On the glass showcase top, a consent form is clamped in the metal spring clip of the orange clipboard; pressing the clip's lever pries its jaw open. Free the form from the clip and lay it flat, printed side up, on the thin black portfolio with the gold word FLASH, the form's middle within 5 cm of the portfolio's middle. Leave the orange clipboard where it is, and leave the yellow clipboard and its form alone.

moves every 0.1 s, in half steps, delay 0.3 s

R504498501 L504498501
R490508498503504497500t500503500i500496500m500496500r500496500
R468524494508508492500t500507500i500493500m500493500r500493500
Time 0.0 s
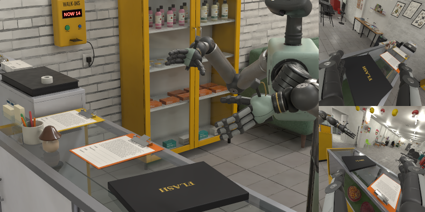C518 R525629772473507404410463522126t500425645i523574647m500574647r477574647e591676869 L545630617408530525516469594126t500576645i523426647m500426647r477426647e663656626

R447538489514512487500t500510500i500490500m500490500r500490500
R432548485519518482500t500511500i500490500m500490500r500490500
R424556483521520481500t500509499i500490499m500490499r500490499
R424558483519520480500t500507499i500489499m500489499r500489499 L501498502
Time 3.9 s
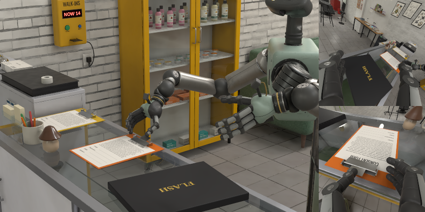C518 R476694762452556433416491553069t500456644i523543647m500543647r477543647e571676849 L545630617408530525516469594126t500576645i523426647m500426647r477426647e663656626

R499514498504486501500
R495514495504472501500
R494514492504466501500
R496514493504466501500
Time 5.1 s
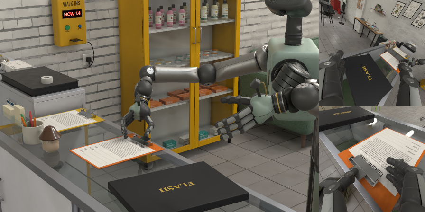C518 R474695756490556418401492507067t500458645i523543647m500543647r477543647e553657838 L545630617408530525516469594126t500576645i523426647m500426647r477426647e663656626

R484460498500510500500t500499500e496476507
R469466492499522498500t500502500
R454480485499528498500
R444492478497534497500
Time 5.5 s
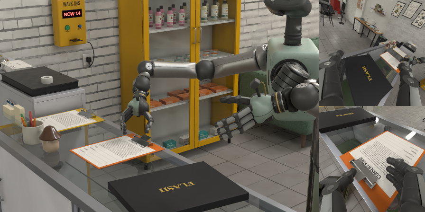C518 R473689756490557418401491506072t500453645i523543647m500543647r477543647e551652838 L544630617408530525516469594126t500576645i523426647m500426647r477426647e663656626

R441500471497536495500
R438500466497536495500
R435498461497536497500
R438502460497534497500
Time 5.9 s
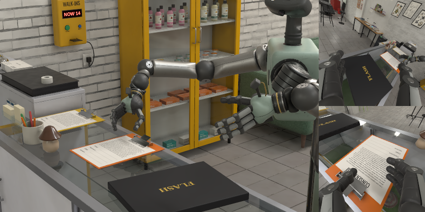C518 R461686752473556422404494528070t500454645i523543647m500543647r477543647e550652836 L545630617408530525516469594126t500576645i523426647m500426647r477426647e663656627

R446508462498528500500
R456514471498522500500
R475524486498514500500
R495528497
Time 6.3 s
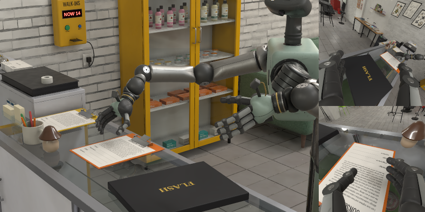C518 R447687743456555429414498552070t500455645i523543647m500543647r477543647e547652825 L544630617408530525516469594126t500576645i523426647m500426647r477426647e663656627

R503526503
R503518503
R503510503
hold
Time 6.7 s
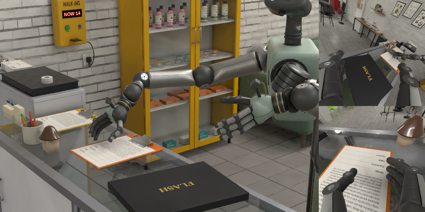C518 R441692740451555432419499558070t500455645i523543647m500543647r477543647e546653818 L544630617408530525516469594126t500576645i523426647m500426647r477426647e663656627

R504498501
hold
R503494503
R505472503
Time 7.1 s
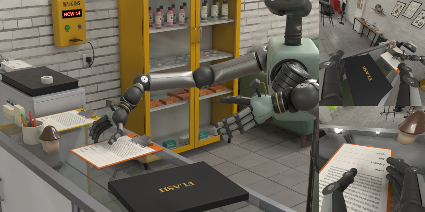C518 R441694740451555432419499558070t500455645i523543647m500543647r477543647e547655818 L545630617408530525516469594126t500576645i523426647m500426647r477426647e663656627

R509450506
R529454517501498502500
R554470532503496503500
R568486543503496503500
R573492547503496503500
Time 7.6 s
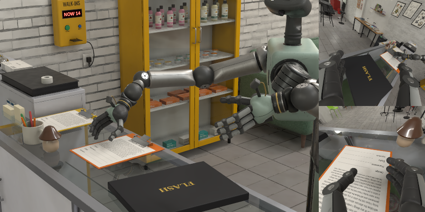C518 R442689741450555433419499559070t500455645i523543647m500543647r477543647e547654819 L544630617408530525516469594126t500576645i523426647m500426647r477426647e663656627

R579500548503496503500
R579502548503496503500
R577504546503494503500
R570504542503494503500e543516558
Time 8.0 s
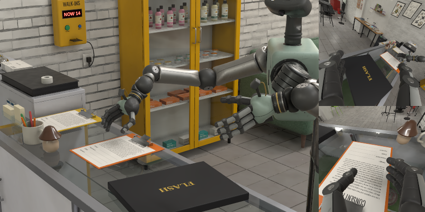C518 R455685749451556433418495557070t500455645i523543647m500543647r477543647e554661835 L545630617408530525516469594126t500576645i523426647m500426647r477426647e663656627

R557510535503496503500e537512548
R543518527
R521526514
R507530506
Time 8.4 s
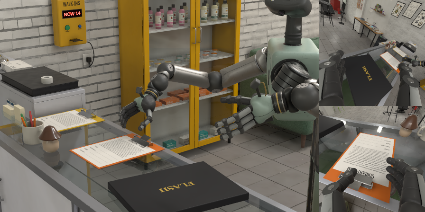C518 R472686759451556433416491554070t500455645i523543647m500543647r477543647e564668849 L545630617408530525516469594126t500576645i523426647m500426647r477426647e663656627

R502528500
R502522500
R504520501
R503528503
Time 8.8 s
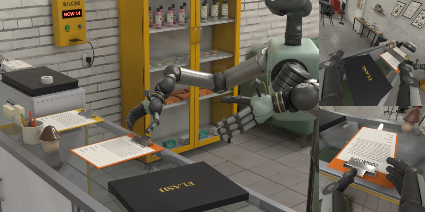C518 R477692762451557433416490553070t500455645i523543647m500543647r477543647e569671853 L545630617408530525516469594126t500576645i523426647m500426647r477426647e663656626

R503526503
hold
hold
hold
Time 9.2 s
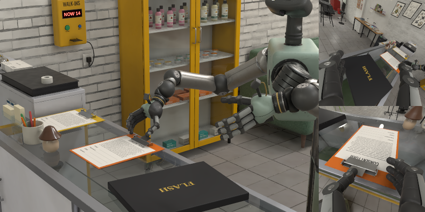C518 R477695762452555432416491553069t500456645i523543647m500543647r477543647e571673853 L545630617408530525516469594126t500576645i523426647m500426647r477426647e663656626

hold
R501518502506496501500
R500522500506492501500
R497522497506482501500
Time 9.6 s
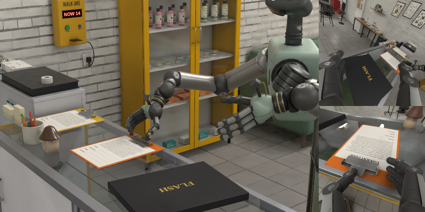C518 R477695762452555432416492553069t500456645i523543647m500543647r477543647e571673853 L545630617408530525516469594126t500576645i523426647m500426647r477426647e663656626

R495520495504474501500t500499500
R494520492504470501500
R496520493506468501500
R496520491504468501500
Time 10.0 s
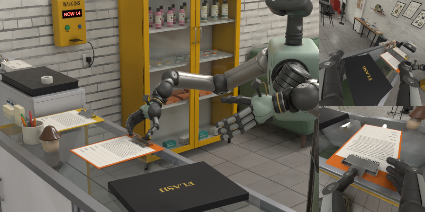C518 R476696761457556429412492547069t500456645i523543647m500543647r477543646e568671852 L545630617408530525516469594126t500576645i523426647m500426647r477426647e663656626

R498520491504466501500t500498501
R498520491504468501500
R500518492504470501500
R503518497503482503500t500497501r500499501
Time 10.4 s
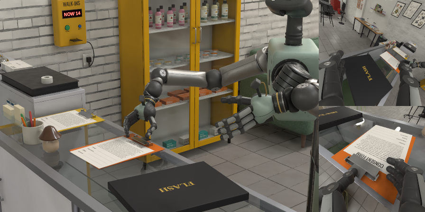C518 R475696759474555421404491525069t500456644i523543647m500543647r477543646e560664846 L545630617408530525516469594126t500576645i523426647m500426647r477426647e663656626

hold
R505518503504498501500
Rt500496500
hold
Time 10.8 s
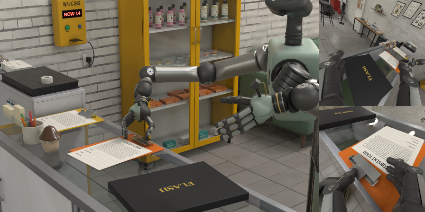C518 R474696757490555417401491506068t500457645i523543647m500543647r477543646e552655838 L545630617408530525516469594126t500576645i523426647m500426647r477426647e663656626

R504516501t500495500r500498500
R502506500
R500494500t500494500
R500484500r500500499
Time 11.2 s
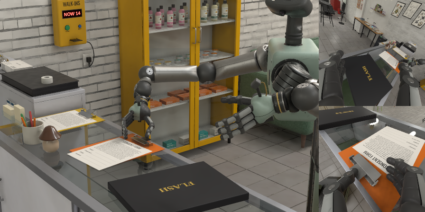C518 R474696757490555417401491506068t500457645i523543647m500543647r477544647e552655838 L545630617408530525516469594126t500576645i523426647m500426647r477426647e663656626

R498476500r500501500
R488464499501508502500r500501500
R475460494501516502500t500501500
R458474488501526502500t500503500
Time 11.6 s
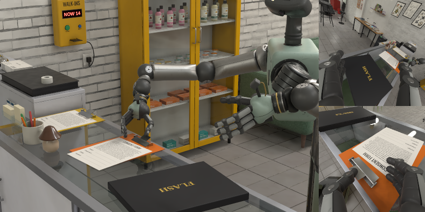C518 R474694756491556418400492505070t500455645i523543647m500543647r477542647e551653837 L544630617408530525516469594126t500576645i523426647m500426647r477426647e663656626

R445490480500532500500
R439500473500534498500
R434502465502536500500
R435504461502536500500t500501500
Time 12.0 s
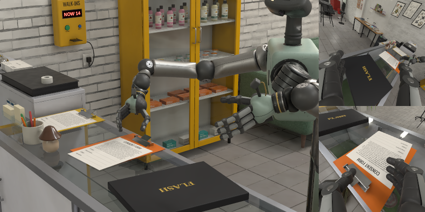C518 R467687755481557420402490517072t500453645i523543647m500543647r477543647e551652837 L545630617408530525516469594126t500576645i523426647m500426647r477426647e663656626

R438508460500532500500
R445514464500528500500
R459520473500522500500
R479526485
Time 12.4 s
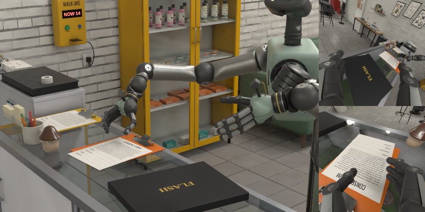C518 R453688747462558428409491541070t500455645i523543647m500543647r477543647e548653829 L544630617408530525516469594126t500576645i523426647m500426647r477426647e663656626

R495530497
R501526504
R503520503e500500498
R506510501
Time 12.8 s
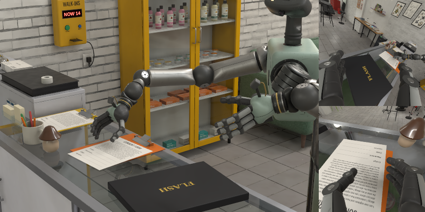C518 R443692741452558435417492555070t500455645i523543647m500543647r477543647e546653819 L544630617408530525516469594126t500576645i523426647m500426647r477426647e663656626

hold
hold
hold
R517506490500500498500r500498500
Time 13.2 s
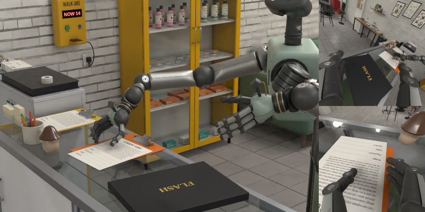C518 R443696741451557435417491555070t500455645i523543647m500543647r477544647e547654819 L545630617408530525516469594126t500576645i523426647m500426647r477426647e663656627

R533506475
R549506461499496498500
R557506452499494498500r500494500
R563506445499492498500r500493500
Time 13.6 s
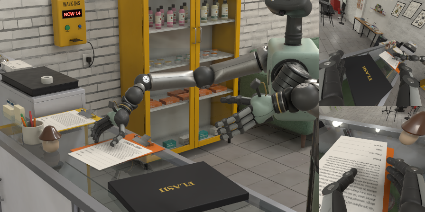C518 R443696740450558435417490555070t500455645i523543647m500543647r477546646e547655819 L545630617408530525516469594126t500576645i523426647m500426647r477426647e663656626

R560504447499492496500r500492501
R539504466r500492501
R517506488r500491501
R506506499
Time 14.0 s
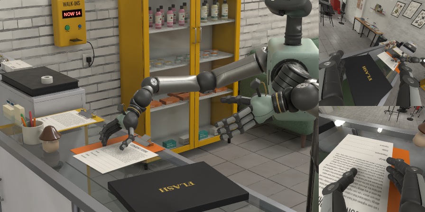C518 R454696730452558434415490552070t500455645i523543647m500543647r477547646e550662821 L545630617408530525516469594126t500576645i523426647m500426647r477426647e663656627

Rr500491500
R509506498 Lt500498500i500502500m500502500r500502500
R521506481499498498500 Lt500495500i500505500m500505500r500505500
R536506464499496498500r500492500 Lt500492500i500508500m500508500r500508500
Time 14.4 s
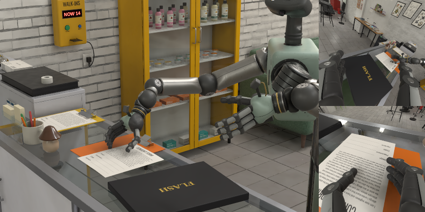C518 R459696726454558433414490551070t500455645i523543647m500543647r477545647e551664821 L545630617408530525516469594126t500576645i523426647m500426647r477426647e663656626

R544506453499494498500 Lt500490500i500510500m500510500r500510500
R544506453500494498500 Lt500490500i500511500m500511500r500511500
R542506455500494498500e502506484 Lt500491500i500511500m500511500r500511500
R539504458499494496500e501504486 Lt500493500i500511500m500511500r500511500
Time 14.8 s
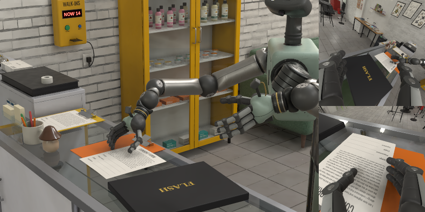C518 R462696722454558432414490550070t500455645i523543647m500543647r477543647e552665820 L545630617408530525516469594122t500571645i523431647m500431647r477431647e663656626

R527486476r500494499e497496489 Lt500494500i500511500m500511500r500511500
R509468498499498498500e493486496 Lt500494500i500511500m500511500r500511500
R490448514500502502500r500501500e489476503 Lt500493500i500511500m500511500r500511500
R484442523500504502500r500505500e486472505 Lt500492499i500511500m500511500r500511500
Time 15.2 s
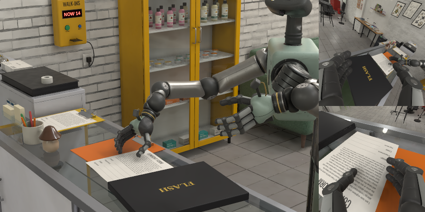C518 R470696712457558431412490547070t500455645i523543647m500543647r477542647e552667817 L545630617408530525516469594099t500561646i523444647m500444647r477444647e663656627

R476436529500506502500r500506500e486468507 Lt500491499i500512500m500512500r500512500
R471436534501508504500r500504500e485464509 Lt500490500i500512500m500512500r500512500
R463444542502512507500 Lt500490500i500512500m500512500r500512500
R455452551502512507500 Lt500490500i500512500m500512500r500512500
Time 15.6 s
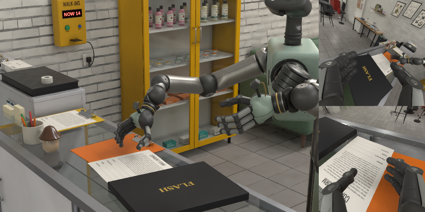C518 R469687714456558431413490548070t500455645i523543647m500543647r477539646e550663818 L544630617408530525516469594079t500554646i523457647m500457647r477457647e663656627

R446460559502514509500 Lt500490500i500505500m500505500r500505500
R444468560502516509500 Lt500490500i500506500m500506500r500506500
R441472564504516509500 Lt500489500
R439474565504516509500 Lt500488500
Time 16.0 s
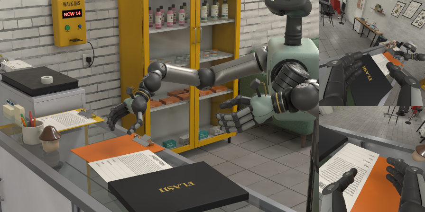C518 R460675723449557436417486554070t500455645i523543647m500543647r477542646e548656821 L545630617408530525516469594055t500544645i523471647m500471647r477471647e663656626

R438478567504518509500 Lt500497499i500503499m500503499r500503499
R438480567504518509500e492472506 Lt500489497i500506498m500506498r500506498
R438482567506518508500 Lt500498500i500500499m500500499r500500499
R439482565506518508500 Lt500499500i500499500m500499500r500499500
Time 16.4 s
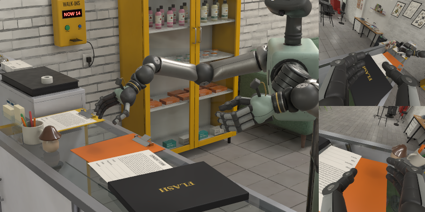C518 R446669736438554444425480563070t500455645i523543647m500543647r477542646e547651823 L545630617408530525516469594039t500532645i523476647m500476647r477476647e663656627

R447486555504516507500 Lt500493499i500502500m500502500r500502500
R463488540504510507500 Lt500500501i500498501m500498501r500498501
R482492524503506505500 Lt500499500i500500501m500500501r500500501
Lt500501501i500497501m500497501r500497501
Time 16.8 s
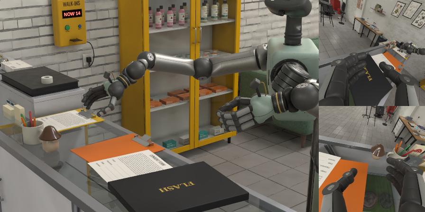C518 R431665751428552455436473571070t500455645i523543647m500543647r477542646e545645824 L545630617408530525516469594031t500527644i523478646m500478646r477478646e663656627

hold
R504498501 Li500499500m500499500r500499500
hold
hold
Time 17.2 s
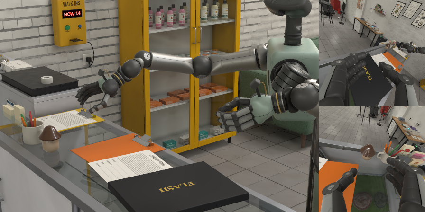C518 R426663756424551460440470574070t500455645i523543647m500543647r477542646e545644823 L544630617408530525516469594030t500525645i523478647m500478647r477478647e663656627

L503496503
R504498501 L505496505
hold
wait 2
R504494501 L504494501
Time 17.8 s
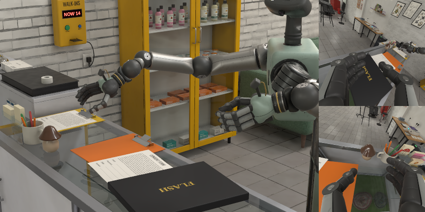C518 R426663756424551460440470574070t500455645i523543647m500543647r477542646e545644823 L545630617408530525516469594031t500525645i523477647m500477647r477477647e663656627

R504484501e499480498 L503484503e499486498
R503470503e499466498 L503470503e498472500
R503456503e499456496 L503458503e498460500
R503450503e498452493 L503448503e497452495
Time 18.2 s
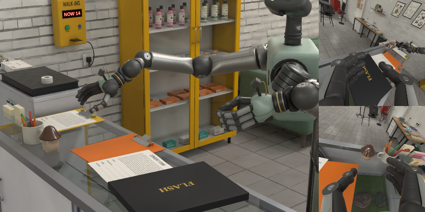C518 R426663756424551460440470574070t500455645i523543647m500543647r477542646e545644823 L545629617408530525516469594031t500525645i523477647m500477647r477477647e663656627

R504448501e498452493 L503446503e497452495
R504450501e497452495 L502452500e497454495
R501456502e499456496 L502456500e499458498
R501454502e499456496 L503454503e499458498
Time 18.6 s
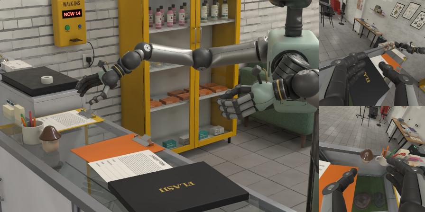C518 R426653756424551460440470574070t500455645i523543647m500543647r477542646e545635824 L545619617408530525516469594031t500525645i523477647m500477647r477477647e663648626

R503458503e499460496 L503458503e498460500
R503458503e499458496 L503458503e500460500
R503458503e499456496 L503456503e500458500
R503458503e499456496 L503458503e498458500
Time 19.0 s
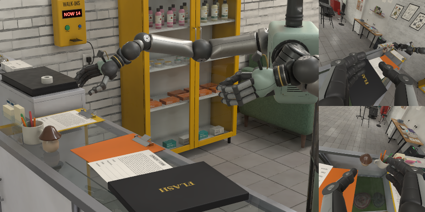C518 R426643756424551460440470574070t500455645i523543647m500543647r477542646e544625823 L545609617408530525516469594031t500525645i523477647m500477647r477477647e663638626

R503462503e499458496 L503462503e500462502
R504474501e501468496 L504474501e501470504
R504488501 L504488501
L503496503
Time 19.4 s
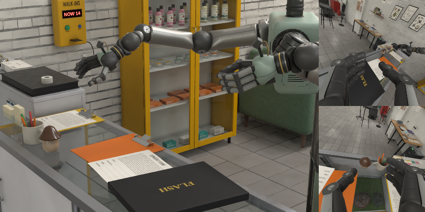C518 R426634756424551460440470574070t500455645i523543647m500543647r477542646e545616823 L545600617408530525516469594031t500525645i523477647m500477647r477477647e663629626

hold
hold
hold
hold
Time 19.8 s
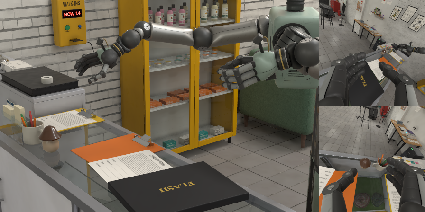C518 R426633756424551460440470574070t500455645i523543647m500543647r477542646e545612823 L545598617408530525516469594031t500525645i523477647m500477647r477477647e663625627

L501496502
L500494500
L497492495500498498500
L494490492501496496500
L490488491503494495500
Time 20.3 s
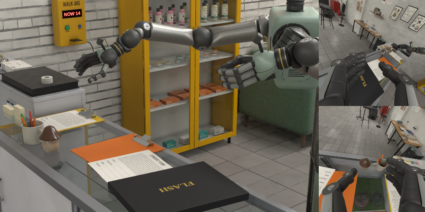C518 R426632756424551460440470574070t500455645i523543647m500543647r477542646e545612823 L545598617408530525516469594031t500525645i523477647m500477647r477477647e663625627

L486484490504494493500
L483482487504492493500
L477480486504490491500
L472478487504490491500e478452472
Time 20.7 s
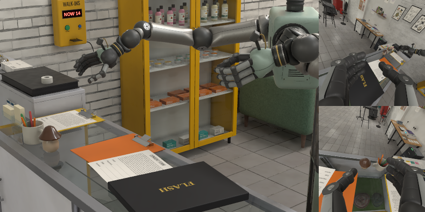C518 R426632756424551460440470574070t500455645i523543647m500543647r477542646e545612823 L542596615408533523512467594031t500525645i523477647m500477647r477477647e662622624

L468476488506490491500e474448471
L460474488507488489500
L453474490509488490500
L446474493511486490500
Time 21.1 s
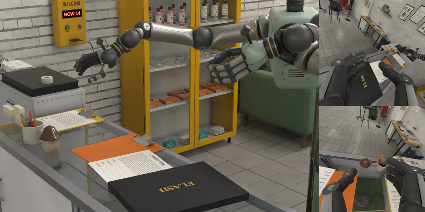C518 R426632756424551460440470574070t500455645i523543647m500543647r477542646e545612823 L536592611409538518503463593031t500525645i523477647m500477647r477477647e657613619

R503498503 L441476496511486490500e445448472
L434480502513486491500e439446471
L426484508515484491500e428454476
L420490513517484490500e419456478
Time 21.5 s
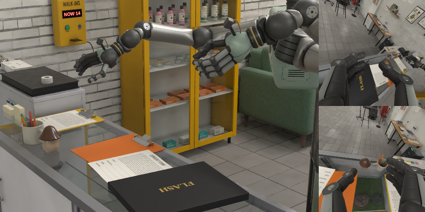C518 R426632756424551460440470574070t500455645i523543647m500543647r477542646e545612823 L524588609411545512491457590031t500525645i523477647m500477647r477477647e648603612

L415500518521484489500e408464481
L409508525523482489500e405474485
L405520532525482490500e399480492
L406534539528480488500e398490497
